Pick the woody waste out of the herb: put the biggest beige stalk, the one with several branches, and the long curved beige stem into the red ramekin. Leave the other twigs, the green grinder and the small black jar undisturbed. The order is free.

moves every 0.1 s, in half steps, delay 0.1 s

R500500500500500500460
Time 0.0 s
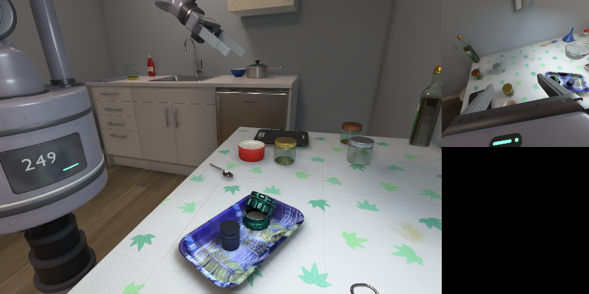C521 R510501437572561465459497409110e418407419

R500506490498500501460
R500516474497500502460
R503530455497500502500
R504542436496502505460
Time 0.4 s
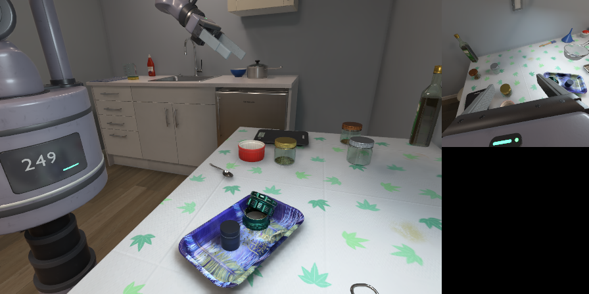C521 R511504432571561464459495409085e419407418

R504550424495502506460
R502554418496504508500
R501556416496504508500
R502554415499506508500
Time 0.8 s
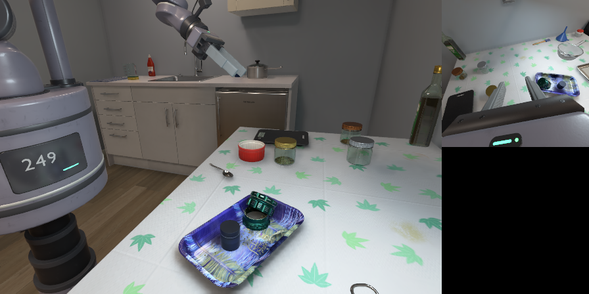C521 R511516414566564461457489410045e426409414

R502554415502508509500
R502556415502508509500
R502556415503508508500
R502556415503510508500
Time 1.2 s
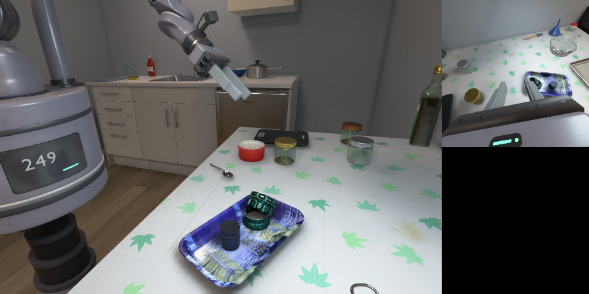C521 R512529395560569458453488413045e434413407

R502554415506512508500
R502554415508512507500
R501556413508512507500
R501556413508512504500
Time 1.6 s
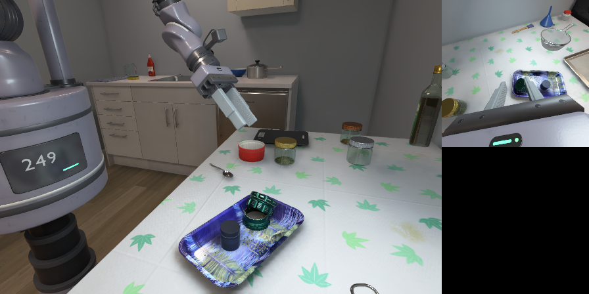C521 R513541375552574457446490417045e443419397

R502554415510514503500
R503554416510514503500
R503558416510512503500
R503560419510512503500
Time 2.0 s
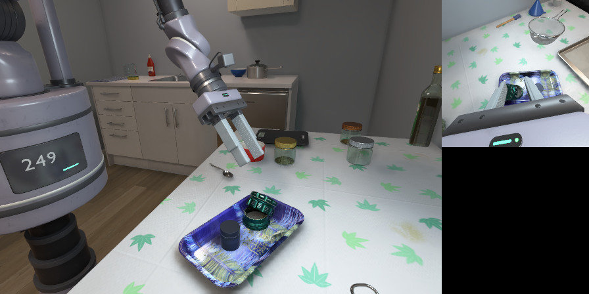C521 R513552359546578458439494421045e449425388

R501564423510512503500
R502570428511512501500
R503570442511508501500
R504568459510506503500
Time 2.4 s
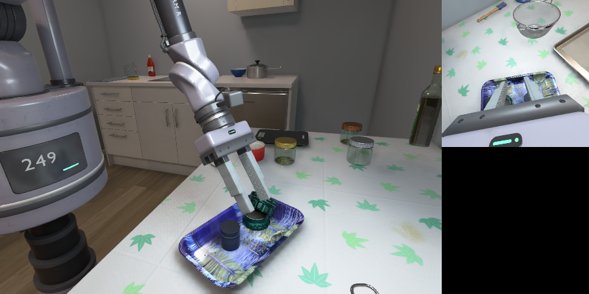C521 R514570341540583461432499427045e457439372

R502556476
R501542492501500502500
R502524499
hold
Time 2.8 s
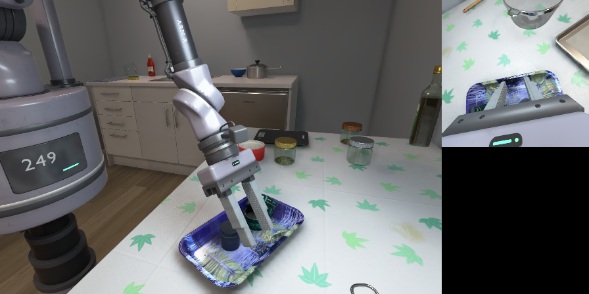C521 R514579337538585463431500428045e460447368

hold
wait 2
R500502500500500500466
R500506500
R500510500500498500500
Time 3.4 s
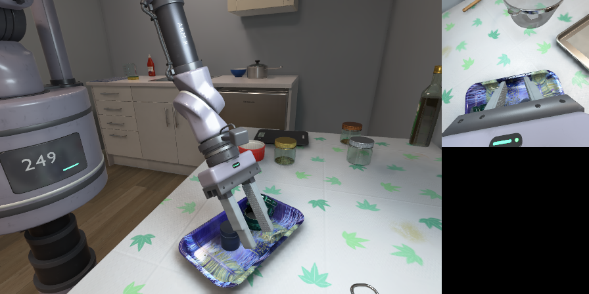C521 R514580338538585463431500428045e460448368

R500510500
R499510498500498500500
R499510498
R499512498500498500500
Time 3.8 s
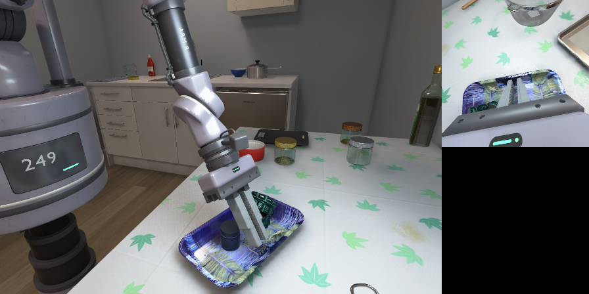C521 R514582337539585463432500427011e461449368

R500512500
R500510500
R500510500
R500512500
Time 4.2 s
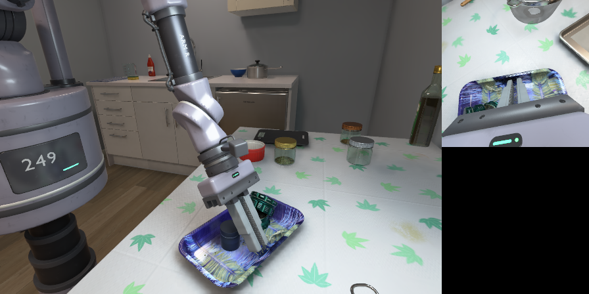C521 R514584337539585464432500427011e461452367

R500512500
R501510502
R500510500
R500508500
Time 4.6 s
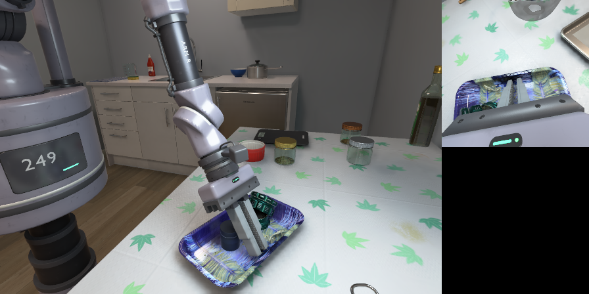C521 R514587337539585464432500427011e462454367

R500506500
R500504500
R500506500
R500508500
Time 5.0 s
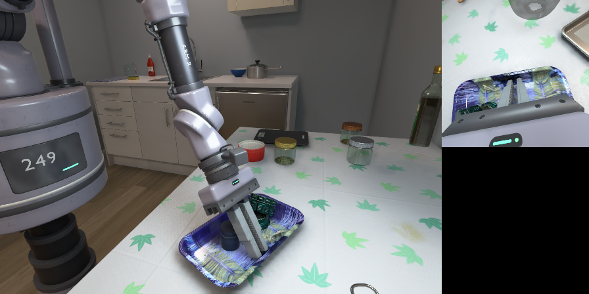C521 R514588337539585464432500427011e462455367

R500500500
hold
hold
hold
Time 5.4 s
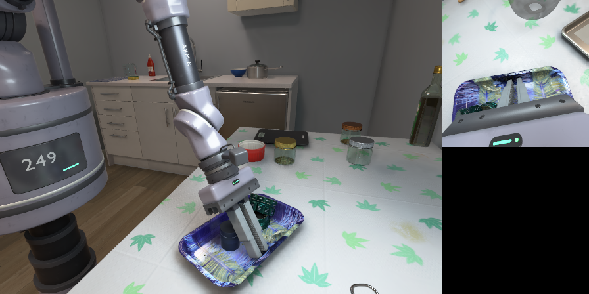C521 R514588337539585464432500426011e462454367

hold
hold
R500502500500500500489
hold
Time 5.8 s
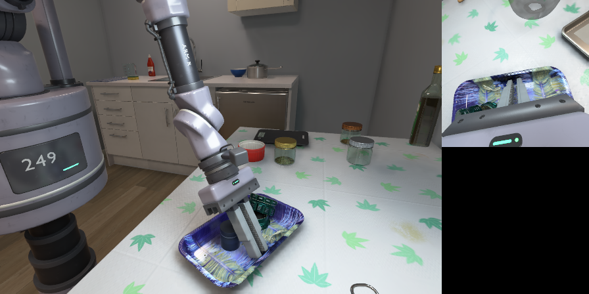C521 R514588337539585464432500427011e462454367

hold
hold
hold
hold
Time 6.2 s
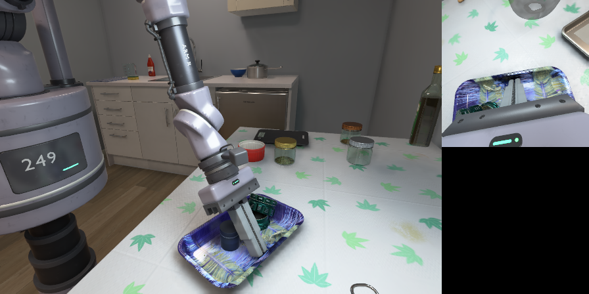C521 R514588337539585464432500427001e462454367

R500500500
R500492500
R500482500
R500470500
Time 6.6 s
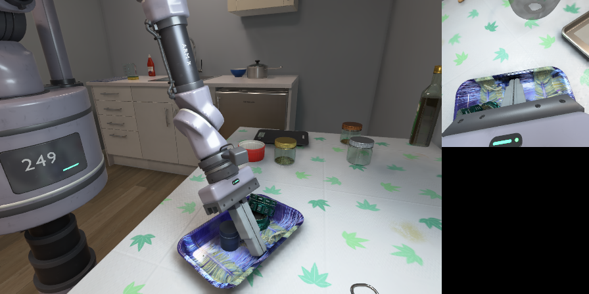C521 R514586337539585464432500426001e462453367

R500462500
R500464500
R500470500
R500482500
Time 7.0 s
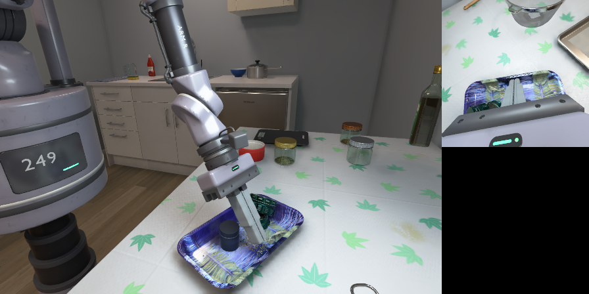C521 R514579337539585464432500426001e459446368

hold
hold
R501480502499498498500
R501458512498498497500
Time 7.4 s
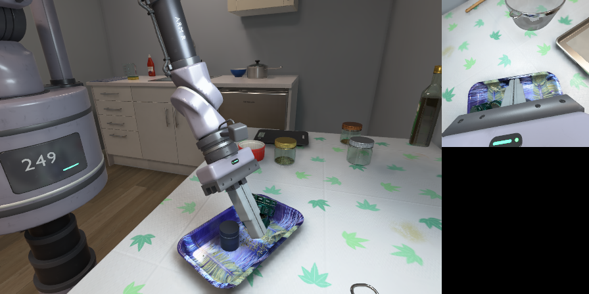C521 R514577337539585464432500426001e459444368

R504448535498494497500
R508450559498488497500
R511464583496484498500
R514482596496482498500
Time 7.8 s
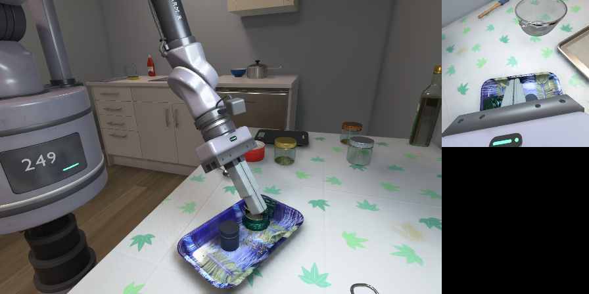C521 R515566347544583465438500422001e456435377

R514494600496480498500
R513500601496480498500
R514500603496480498500
R514500603498480497500
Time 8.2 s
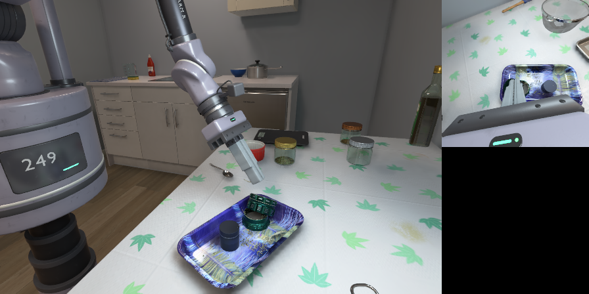C521 R518564369550581468450497414001e456435391

R514500600498480494500
R514500600498480494500
R514498603498480494500
R513498601499482493500
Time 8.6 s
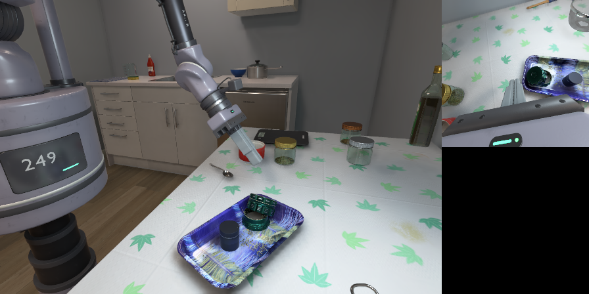C521 R521564392557578474463496407001e454437405

R513500601499482493500
R513500601499482493500
R516498602500484490500
R513500601501484489500
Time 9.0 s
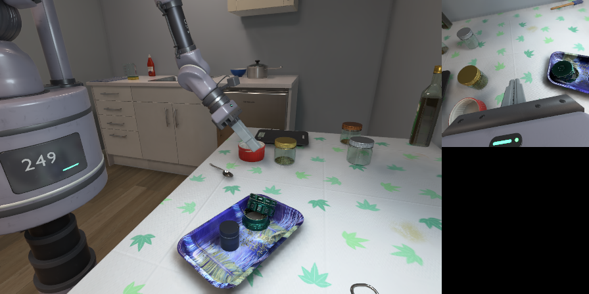C521 R523564412564575480474497404001e452439414

R513498601503484488500
R513500601503486488500
R513508599503486488500
R512520594503486490500
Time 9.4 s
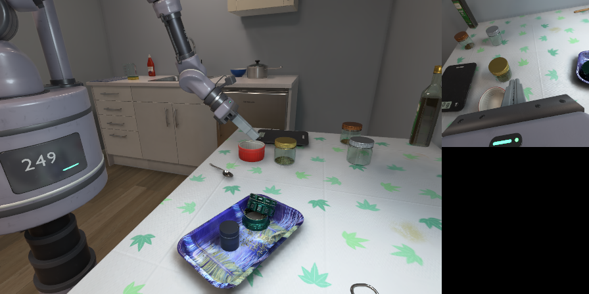C521 R526564437573568489485499401001e448447428

R510540575501490492500
R508560552502494493500
R504566528
R501560507500498500500
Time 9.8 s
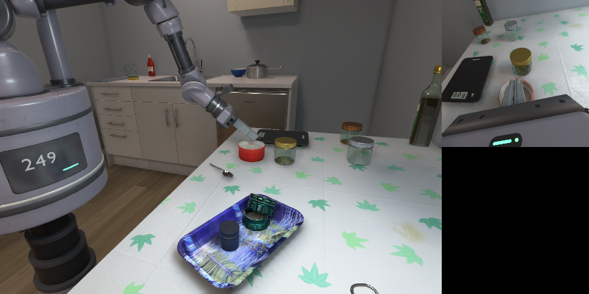C521 R528574452577564494491501400001e448461436

R500544497
R500528497
R499514498
hold
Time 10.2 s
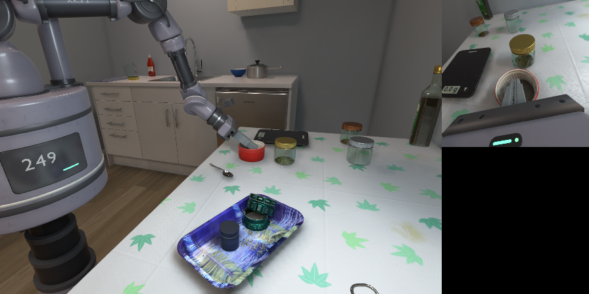C521 R528583452576564494492500400001e449467436

hold
R502500499
hold
hold
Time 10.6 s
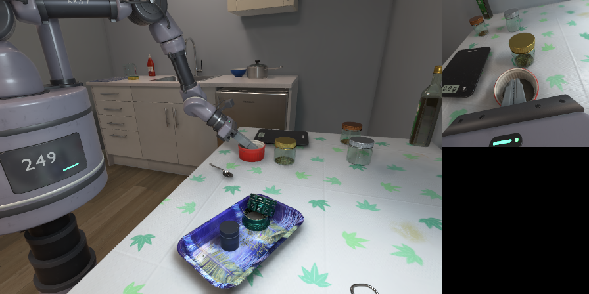C521 R528583452576564494492500400001e449467436

R500500500500500500510
hold
hold
hold
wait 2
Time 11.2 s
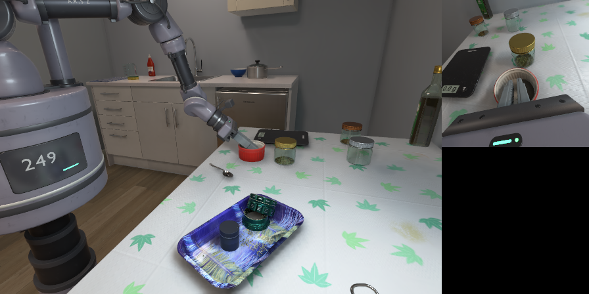C521 R528583452576564494492500400011e449467436

R500490500
R501470502
R502446496498498504500
R502428486491492512500
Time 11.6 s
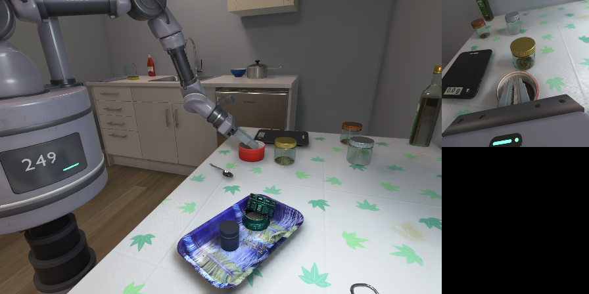C521 R528578452576565494492500400011e448464436

R502430463488486520525
R501450433486486528500
R498472410489484531500
R497490398492484532500
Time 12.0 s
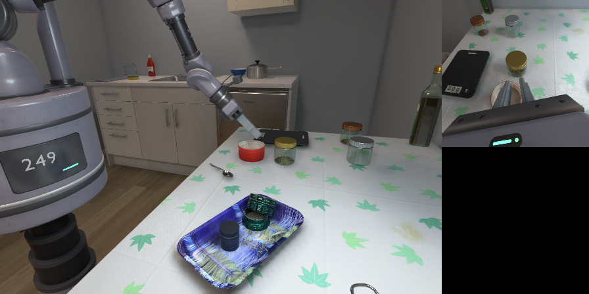C521 R528565439563577496505491401036e450443423

R498500393496484531500
R498504393499482528500
R497502391506482524500
R495500392511482517500
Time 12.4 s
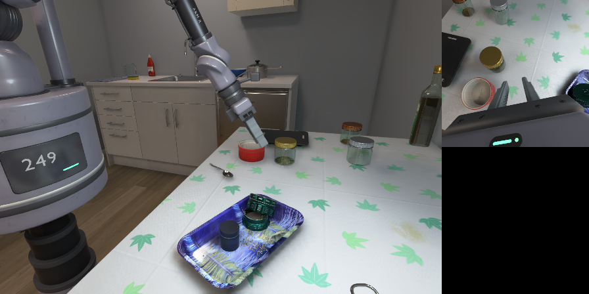C521 R528565416547588503520493402036e455437403

R491504398511484514500
R492504408513486507500
R492502415514486502500
R494500408516484498500
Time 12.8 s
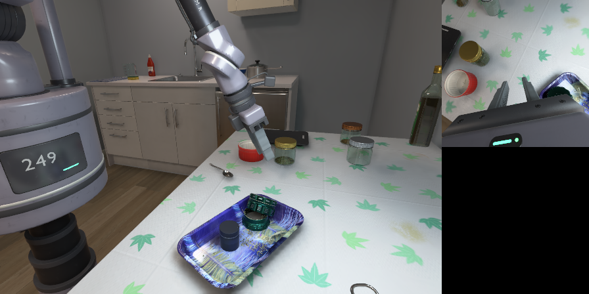C521 R527565395540590517532504405036e457436383

R494500401517484492500
R494500398517486487500
R494498398517486482500
R496498397514486476500
